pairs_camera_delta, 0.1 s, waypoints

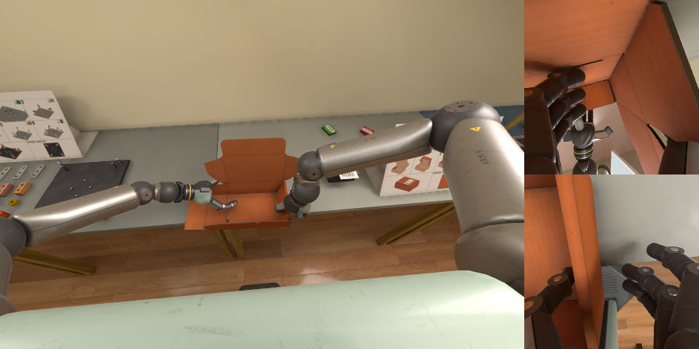R 116 137 738, -2 41 91, 100 -4 4, 52, tips 0 -50 145, 23 47 147, 0 19 146, -23 20 147. L -126 76 767, 85 7 52, -9 -96 28, 60, tips 0 40 145, 23 -38 146, 0 -38 147, -23 -38 147. Base. Head -5 54. Camera 713, 0 -58 -81

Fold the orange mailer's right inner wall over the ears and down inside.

R: position x=-2 y=+0 z=+3 rotation rx=-0.2 ry=+0.5 rz=+0.2 grip=-8 thumb thumb_x=+0 thumb_y=+1 thumb_z=+0 index index_x=+0 index_y=+0 index_z=+0 middle middle_x=+0 middle_y=-6 middle_z=+0 ring ring_x=+0 ring_y=-6 ring_z=+0 | L: position x=-1 y=+17 z=+15 rotation rx=+0.2 ry=-1.1 rz=+0.3 grip=-1 thumb thumb_x=+0 thumb_y=-1 thumb_z=+0 index index_x=+0 index_y=-29 index_z=-1 middle middle_x=+0 middle_y=+1 middle_z=+0 ring ring_x=+0 ring_y=+1 ring_z=+0 | base forward=+0 left=+0 turn_left=+0.0 | head pan=-0.5 tilt=-0.2
